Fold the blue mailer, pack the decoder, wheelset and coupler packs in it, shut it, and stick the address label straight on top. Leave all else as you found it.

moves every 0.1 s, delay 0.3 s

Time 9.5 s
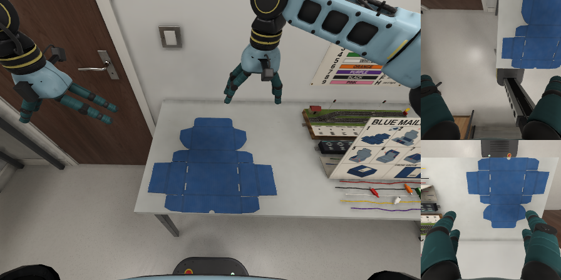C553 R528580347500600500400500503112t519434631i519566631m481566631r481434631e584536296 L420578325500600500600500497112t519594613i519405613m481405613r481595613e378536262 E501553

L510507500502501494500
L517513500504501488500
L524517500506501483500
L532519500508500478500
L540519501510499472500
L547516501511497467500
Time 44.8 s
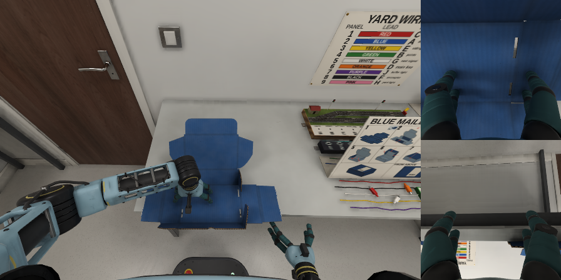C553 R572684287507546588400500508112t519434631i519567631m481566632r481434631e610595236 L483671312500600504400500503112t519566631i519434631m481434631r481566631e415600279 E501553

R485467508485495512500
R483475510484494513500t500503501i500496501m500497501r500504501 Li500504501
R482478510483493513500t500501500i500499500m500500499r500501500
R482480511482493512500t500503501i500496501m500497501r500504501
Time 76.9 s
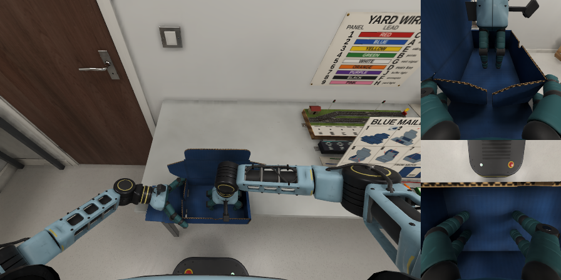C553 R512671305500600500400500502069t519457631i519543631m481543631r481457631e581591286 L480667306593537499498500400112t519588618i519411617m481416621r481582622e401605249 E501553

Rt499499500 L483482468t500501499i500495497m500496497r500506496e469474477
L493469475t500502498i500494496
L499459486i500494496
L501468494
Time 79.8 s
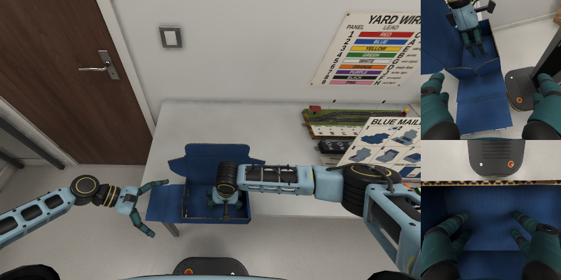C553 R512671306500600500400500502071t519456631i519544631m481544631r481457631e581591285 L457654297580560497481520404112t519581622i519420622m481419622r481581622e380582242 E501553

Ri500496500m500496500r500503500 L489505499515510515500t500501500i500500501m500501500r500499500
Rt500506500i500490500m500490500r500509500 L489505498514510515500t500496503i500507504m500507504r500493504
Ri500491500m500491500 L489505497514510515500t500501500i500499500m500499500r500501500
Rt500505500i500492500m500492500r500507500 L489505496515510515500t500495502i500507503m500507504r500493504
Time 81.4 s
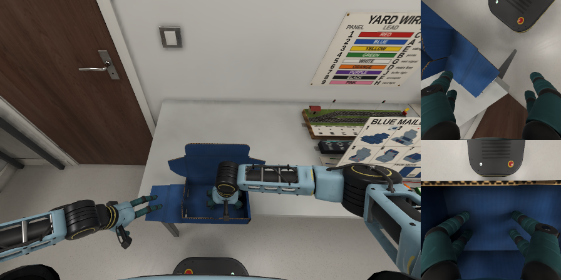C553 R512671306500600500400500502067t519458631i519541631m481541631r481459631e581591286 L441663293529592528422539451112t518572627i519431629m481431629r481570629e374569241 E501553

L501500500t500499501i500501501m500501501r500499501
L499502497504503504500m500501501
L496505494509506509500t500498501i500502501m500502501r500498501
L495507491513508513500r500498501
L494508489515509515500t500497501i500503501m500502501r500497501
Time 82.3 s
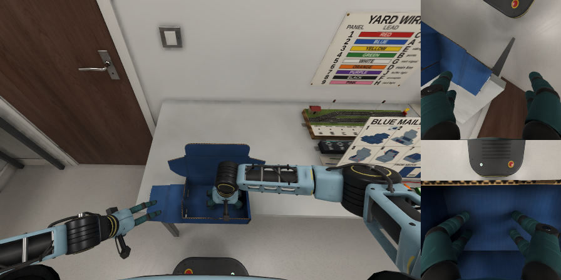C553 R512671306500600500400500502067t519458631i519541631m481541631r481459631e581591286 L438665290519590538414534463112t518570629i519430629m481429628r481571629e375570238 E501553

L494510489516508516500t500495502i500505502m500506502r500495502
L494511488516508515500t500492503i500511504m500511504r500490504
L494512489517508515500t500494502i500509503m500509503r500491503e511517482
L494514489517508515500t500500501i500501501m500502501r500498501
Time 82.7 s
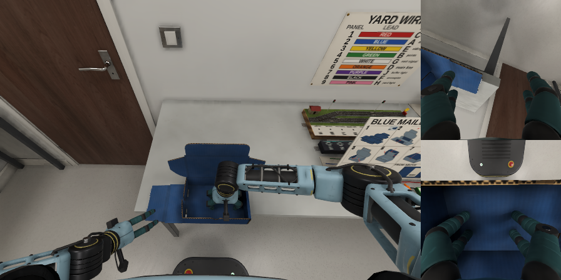C553 R512671306500600500400500502067t519458631i519541631m481541631r481459631e581591286 L435668287509584553405524478112t519567630i519433630m481432629r481567630e376575232 E501553

L495516491518507514500t500505499i500494499m500495499r500505499
L496518492520506512500i500493498r500506498
L497526494522503509500
L500534497523500505500t500501499i500498499m500498499
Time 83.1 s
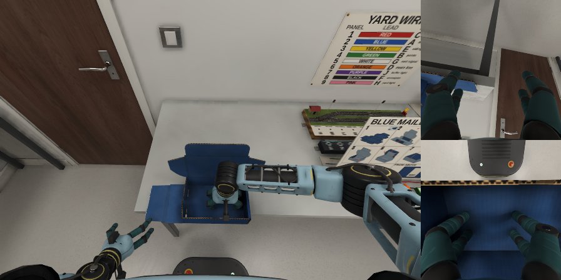C553 R512671306500600500400500502067t519458631i519542631m481541631r481459631e581591286 L433672284501573568401510491104t518561633i519441633m481440633r481560633e380580226 E501553

L503531514517499502500
L504519536
L503491534501500499500
L502463516496501497500
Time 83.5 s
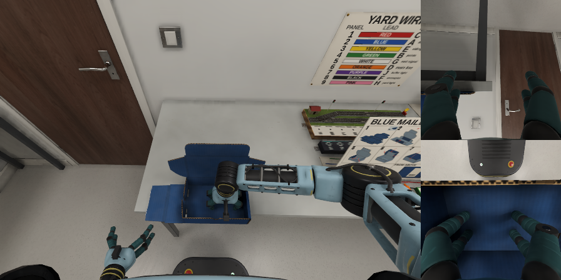C553 R512671306500600500400500502067t519458631i519542631m481541631r481459631e581591286 L431680282496553584400499496112t518566631i519434631m481435631r481565631e389591219 E501553

L505448503491503493500
L510448503488504490500t500499500i500501500m500501500r500499500
L515459507485505488500
L519469508483506487500t500498500i500502500m500502500r500499500
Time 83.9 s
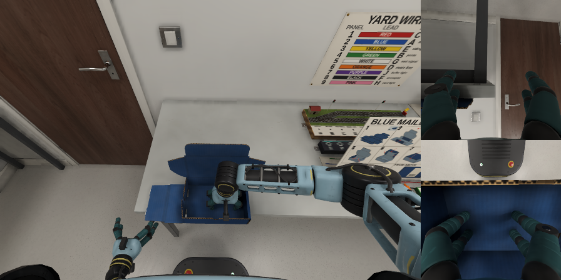C553 R512671306500600500400500502067t519458631i519542631m481541631r481459631e581591285 L431680291497548588400501496112t518566631i519434631m481434631r481566631e391595220 E501553

L521476509481507487500t500499500r500499500
L521478511480507487500t500498500i500503500m500501500r500498500
L522480513480508488500t500497501i500505502m500504501r500494502
L522482515479508488500t500493502i500511503m500510503r500489503
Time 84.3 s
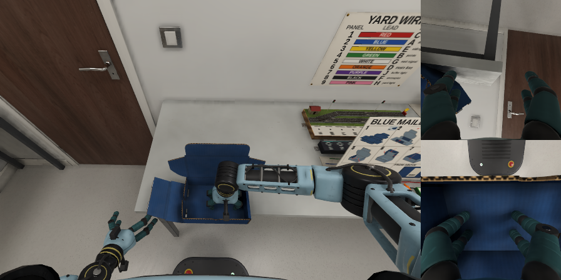C553 R512671306500600500400500502067t519458631i519542631m481541631r481459631e581591286 L435666292507562578401513500112t518565631i519435631m481436631r481565631e380580226 E501553

L523485517479508489500t500488503i500517504m500517504r500482504
L523486518479508490500t500488502i500517503m500517503r500482503
L523487519479508490500t500490501i500515501m500515501r500484501
L523487519479508490500t500491500i500514500m500513499r500486500
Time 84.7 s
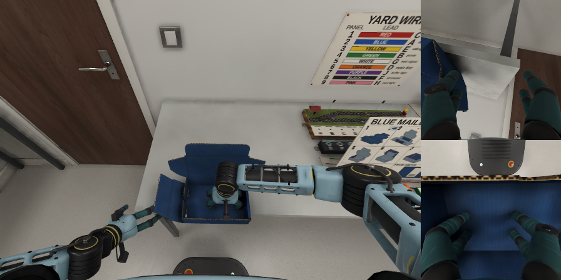C553 R512671306500600500400500502067t519458631i519542631m481541631r481459631e581591286 L443660295523576561404527503104t518561632i519440633m481442633r481559632e375572235 E501553

L518489514484506491500t500510497i500485496m500484496r500516496
L512492508i500477494
Li500474493
Li500481494r500508498
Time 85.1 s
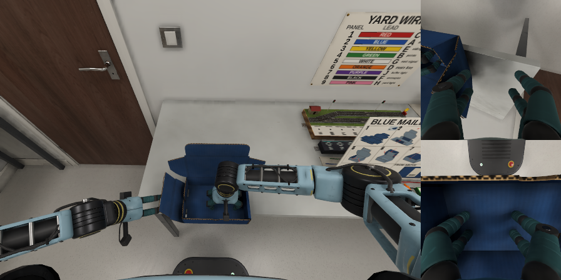C553 R512671306500600500400500502067t519458631i519542631m481541631r481459631e581591286 L450656301536585538407538503071t519547634i519460635m481460635r481540635e375572243 E501553

Li500487495
hold
Li500495498
Li500498499
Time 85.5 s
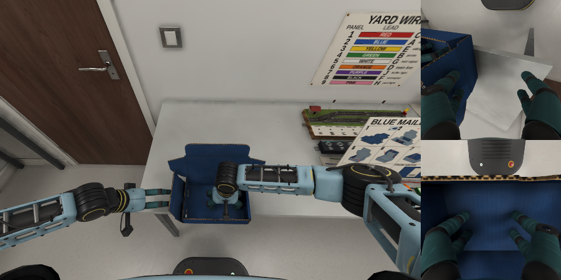C553 R512671306500600500400500502067t519458631i519542631m481541631r481459631e581591285 L453654303541586530410542503104t519559631i519439630m481442632r481558632e376572245 E501553

Li500500501
L507498501497501500500t500498500i500508503m500502500r500498500
L519494505492504499500t500493502i500517505m500510502r500490502
L531490510487506497500t500487502i500526505m500519503r500481503
L540487512483508496500t500479502i500534502m500531501r500469501
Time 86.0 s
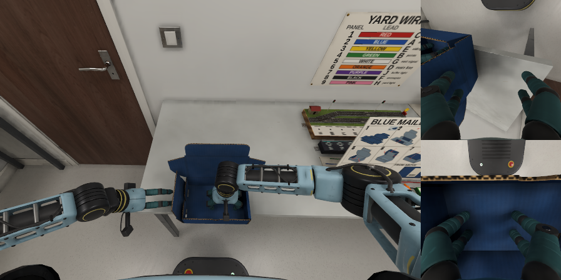C553 R512671306500600500400500502067t519458631i519542631m481541631r481459631e581591285 L453654303541586530410543503109t519559631i519434628m481441632r481559631e376572245 E501553

L541489511484508496500t500483500i500526499m500525499r500475499
L537498506490506495500t500484498i500522496m500523496r500476496
L531506502495503496500t500501498i500489498m500492498r500508498
L525510499t500513499i500472498m500475498r500522499
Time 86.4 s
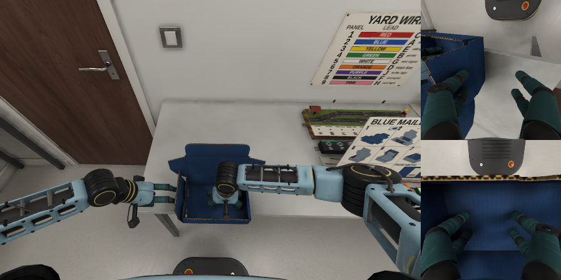C553 R512671306500600500400500502067t519458631i519542631m481541631r481459631e581591286 L461652305545588517411545502069t519546633i519460634m481459634r481541634e380580251 E501553

L521509499t500505499i500478499m500486499r500513499
L517509500t500507499i500474497m500485498r500511499
L515509500500500501500t500500499i500484497m500498499r500502499
L514510500500500504500t500501500i500488498m500499500
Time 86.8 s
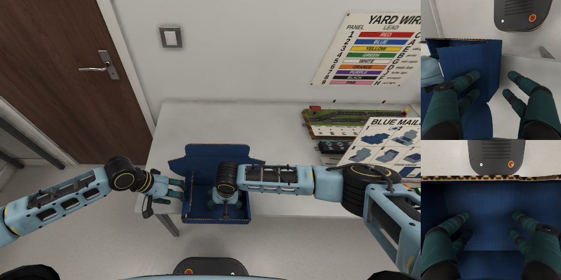C553 R512671305500600500400500502067t519458631i519541631m481541631r481459631e581591285 L472652306549587506413549502053t519539632i519470631m481466632r481534632e387589256 E501553

L512509500499501508500t500497500i500505501m500505500r500496500
L510507500499501510500t500491500i500520502m500513500r500487499
L508506500498501511500t500486499i500530500m500521498r500479498
L507506501498501511500t500479497i500537495m500532494r500469493
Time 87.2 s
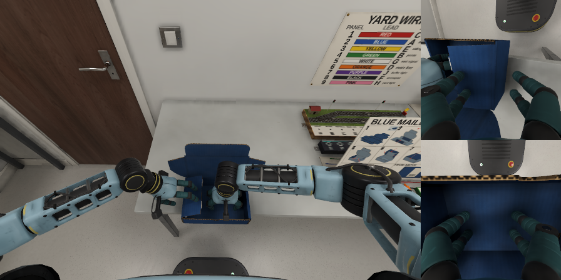C553 R512671306500600500400500502067t519458631i519541631m481541631r481459631e581591285 L477655306549587505413549502080t519543631i519447629m481456631r481543631e391593258 E501553

L506507501498501512500i500526495m500523495r500479495
L505507502498501514500t500506501i500493501m500490502r500512502
L506508501498501515500t500510502i500485503r500514502
L507510502498501515500t500510502i500482504m500479504r500515503
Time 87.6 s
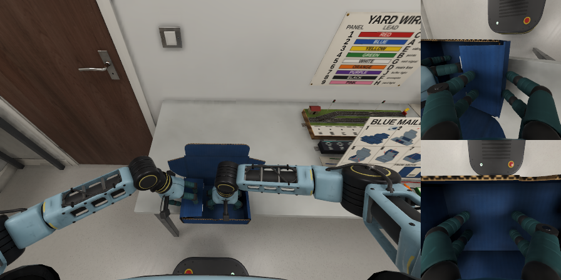C553 R512671306500600500400500502067t519458631i519542631m481541631r481459631e581591286 L479658306538592503408538503040t519528630i519472630m481475629r481524629e396597262 E501553

L504513501498500516500t500500501i500491502m500489502r500502501
L501520500499500519500t500497500m500495501r500496500
L499521499500500518500t500495500m500498500
L500513500t500496500r500495500
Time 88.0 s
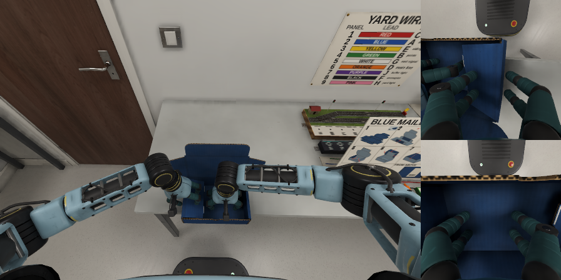C553 R512671306500600500400500502067t519458631i519542631m481541631r481459631e581591285 L480660307523597500403523503048t519533631i519468631m481468631r481534631e403600267 E501553

L500504500t500495500i500500499r500495500
L499501500501500502500t500496500r500495500
L498502500501500502500t500495500r500495500
L497503500500500502500t500496500r500495500
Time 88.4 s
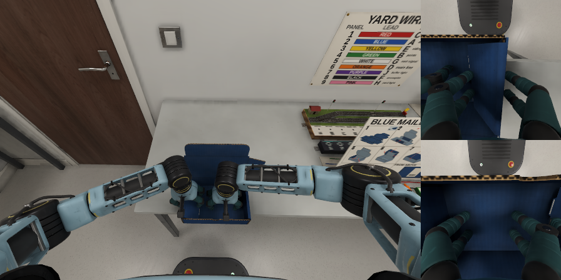C553 R512671305500600500400500502067t519458631i519542631m481541631r481459631e581591285 L480666307504600500400504503049t519529631i519463632m481463632r481530631e411603271 E501553

L497502500500500502500t500495500i500500501m500500499r500494500
L497501500500500502500t500496500r500494500
L497500500t500495500r500495500
Lt500497499i500504500m500504500r500496499
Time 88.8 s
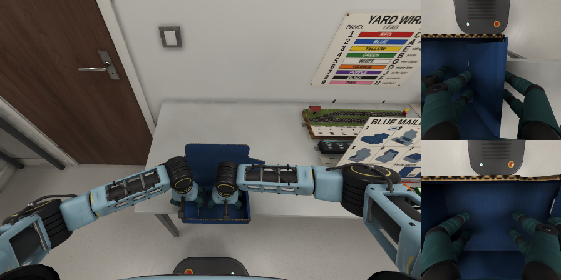C553 R512671306500600500400500502067t519458631i519542631m481541631r481459631e581591285 L479667307502600500400502503044t519523631i519462631m481462632r481525631e411603272 E501553

L498499500t500495498i500510499m500510500r500492497
L498499500t500495498i500512498m500511499r500492497
L498499500i500511499
L498498500t500495499i500509499m500508499r500492498
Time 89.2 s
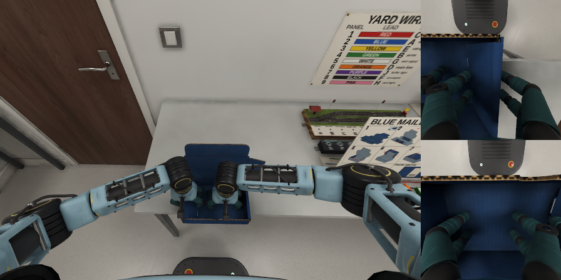C553 R512671305500600500400500502067t519458631i519542631m481541631r481459631e581591285 L478667307500600500400500503041t519518631i519461632m481461631r481519631e411602272 E501553

Lt500494498i500509499m500508499r500490497
L498498499t500493498i500509499m500509499r500489497
L499498499t500493498i500510498m500510498r500489496
Lt500492498i500511498m500510498r500488496
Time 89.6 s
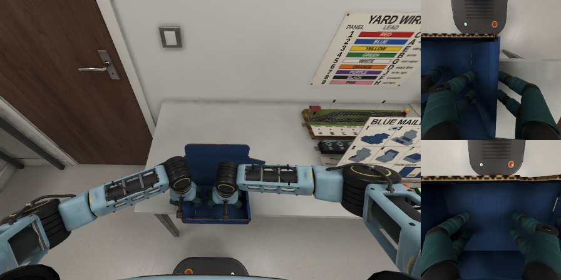C553 R512671305500600500400500502067t519458631i519542631m481541631r481459631e581591285 L478667307500600500400500503030t519515630i519469631m481469630r481514630e411602272 E501553

L501497500t500492498i500511498m500511498r500487495
Lt500492497i500512497m500512497r500486494
Lt500491497i500513497m500513497r500485493
Lt500490496i500514496m500513496r500484492
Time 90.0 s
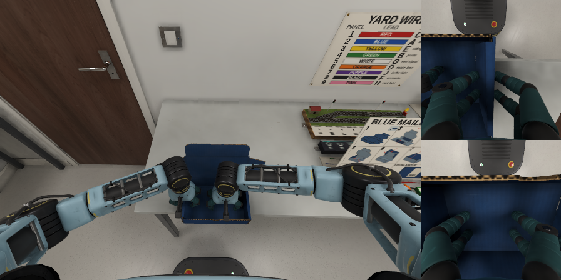C553 R512671305500600500400500502067t519458631i519542631m481541631r481459631e581591285 L477667307500600500400500503020t519510629i519474630m481474630r481510629e410602271 E501553

L502497499i500514496m500514496r500483492
Lt500489495i500516495m500515495r500482490
Li500517495m500517495r500481490
Lt500488494i500518494m500518494r500480489
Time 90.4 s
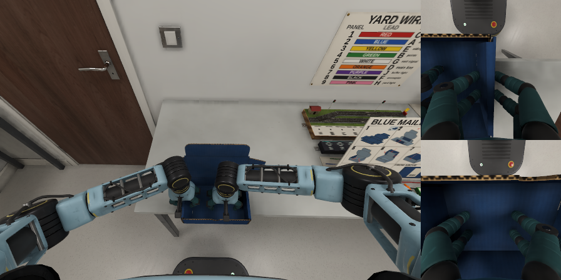C553 R512671305500600500400500502067t519458631i519542631m481541631r481459631e581591285 L477666307500600500400500503018t519509630i519475630m481476630r481509630e410602271 E501553

Lt500487493i500519493r500479488
Lt500486493i500519493m500518493r500478487
L503497500i500518493m500518493r500477486
hold
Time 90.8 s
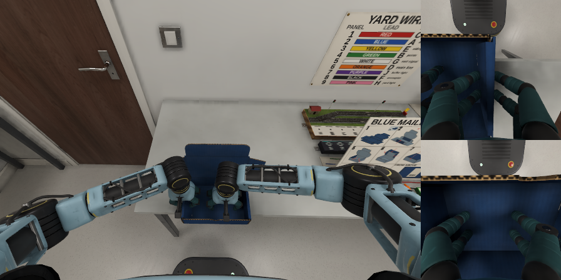C553 R512671305500600500400500502067t519458631i519542631m481541631r481459631e581591285 L477666307500600500400500503016t519509629i519477630m481477630r481509630e410602271 E501553

Lt500485493i500517493m500517493r500476486
Lr500475485
L504496500
Lm500518492
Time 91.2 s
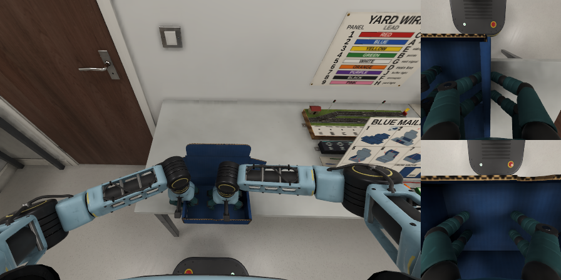C553 R512671305500600500400500502067t519457631i519541631m481540630r481458631e582591285 L476667307500600500400500503004t519505628i519485628m481485628r481505628e410602271 E501553

L503495499
hold
hold
L503496500
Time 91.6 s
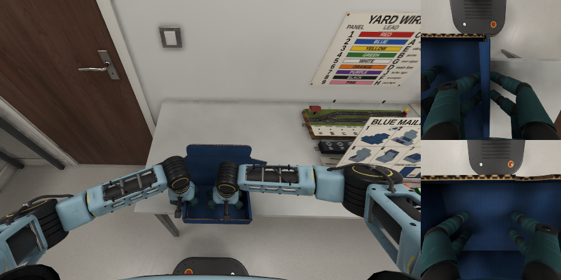C553 R512671305500600500400500502068t519456631i519540631m481540630r481457631e582591285 L476666307500600500400500503004t519504628i519484629m481484628r481504629e410602271 E501553

L503495500
R501508499
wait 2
L503499500
L503502500
L503505499
L503505499t500489494i500514494m500514494r500481488
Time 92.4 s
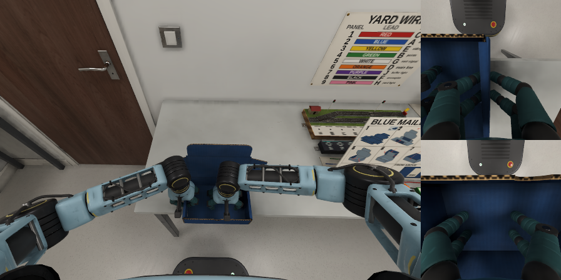C553 R512671305499600500400499502068t519456631i519540630m481540630r481457631e582591285 L476666307500600500400500503004t518504628i519484629m481484628r481504629e410602271 E501553

L503504499t500496498i500505498m500505498r500493496
Lt500501500i500499500m500499500r500501500
Lt500503500i500497500m500497500r500503500
Lt500503500i500496500m500496500r500503500
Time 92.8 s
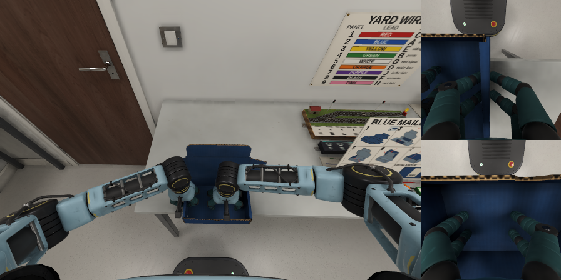C553 R512671306500600500400500502068t519456631i519540631m481540631r481457631e581591285 L477667307500600500400500503004t519504628i519484629m481484628r481504629e410602271 E501553

Lt500502500
Li500500501m500500501
Li500504500m500504500
Lt500510501i500500501m500500501r500511501
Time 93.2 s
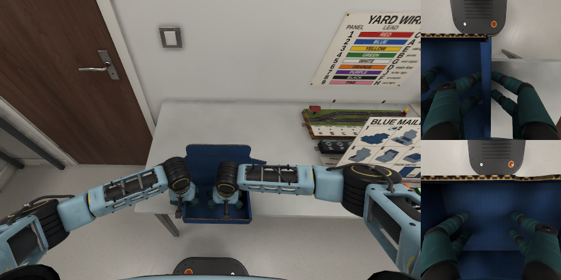C553 R512671306500600500400500502068t519456631i519540631m481540631r481457631e581591285 L477668307500600500400500503010t519508629i519481629m481481628r481508629e410602271 E501553

Lt500515501i500498501m500498501r500515501
L500501500t500513501i500496501m500496501
Lt500506501i500497502m500497502r500507501
L500496500t500503501i500496501m500495502r500504501
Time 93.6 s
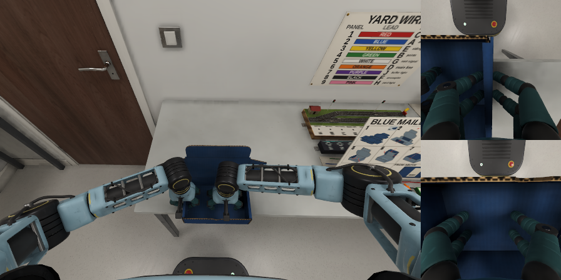C553 R512671306500600500400500502068t519456631i519540631m481540631r481457631e581591285 L477668307500600500400500503013t519511629i519482629m481482629r481511629e410602271 E501553

L502476499503500500500i500496501m500496501
L502456499505500500500t500502500r500502500
L493452500502500500500m500498500
L483462501497500500500
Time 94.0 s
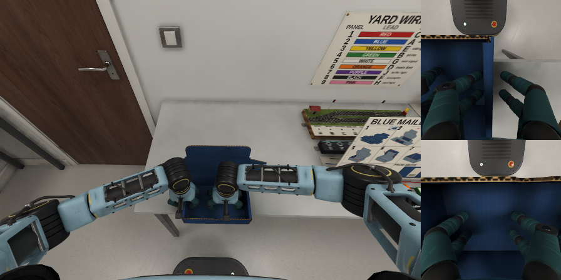C553 R512671306500600500400500502068t519456631i519540631m481540631r481457631e581591285 L477668307500600500400500503029t519523631i519478631m481478631r481523631e410602271 E501553

L483478501i500499500
hold
hold
hold
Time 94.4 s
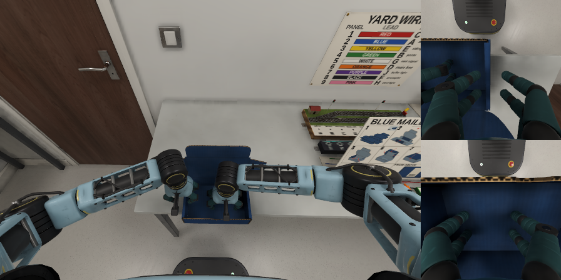C553 R512671306500600500400500502068t519456631i519541631m481540631r481457631e581591285 L475654307501600503400501503034t519525631i519475631m481475631r481525631e406599272 E501553

hold
L497505501
L495511501
L498519501
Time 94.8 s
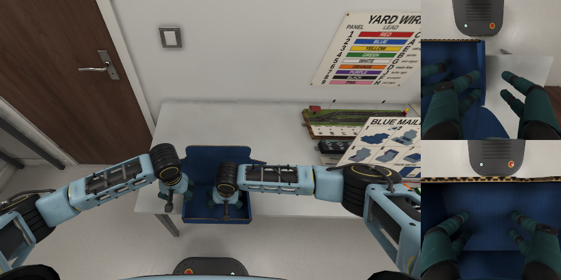C553 R512671306500600500400500502068t519456631i519541631m481540631r481457631e581591285 L473651307500600500400500503034t519525631i519475631m481475631r481525631e404598272 E501553

L501519500t500505500i500495500m500495500r500505500
L493498499
L478479498t500505500i500491501m500491501r500506500
L464475496t500508500i500485501m500485501r500509500
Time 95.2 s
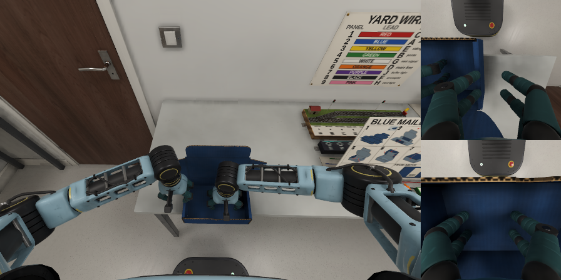C553 R512671306500600500400500502068t519456631i519541631m481540631r481457631e581591285 L472655308501600500400501503034t519526631i519476630m481476631r481525631e404598272 E501553

L455481495t500506500i500492500m500492500r500506500
L452490494t500511500i500489500m500489500r500511500
L455492495i500493500m500493500r500509500
L469494496i500495500m500495500
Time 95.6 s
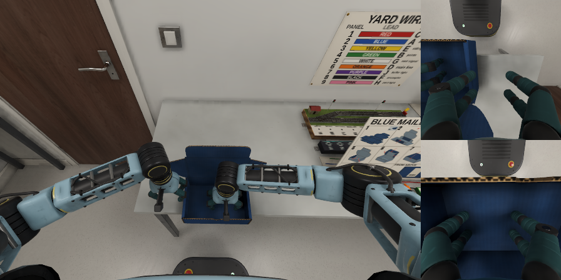C553 R512671305500600500400500502068t519456631i519541631m481540631r481457631e581591285 L464649307501600501400501503053t519534631i519465631m481465631r481533631e399595270 E501553

L485496498
hold
hold
hold
